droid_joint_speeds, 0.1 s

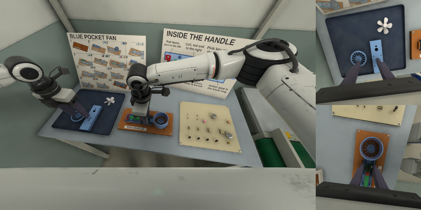R joints 89 3 -102 91 -92 78 7, 386 56 28, 0 0 -100, -99 13 0, 34. L joints 102 75 -114 110 89 -77 26, 400 383 45, 0 0 -100, -15 -99 0, 62. Torso joints 341. Base. Head 0 55. Camera 142 0 493, 57 0 -82, 0 -100 0

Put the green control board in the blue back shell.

[0.00, 0.00, 0.00, 0.00, 0.00, 0.00, 0.00, 0.62, 0.00, 0.00, 0.00, 0.00, 0.00, 0.00, 0.00, 0.52, 0.000, 0.000, 0.000, 0.00, 0.00, 0.00]
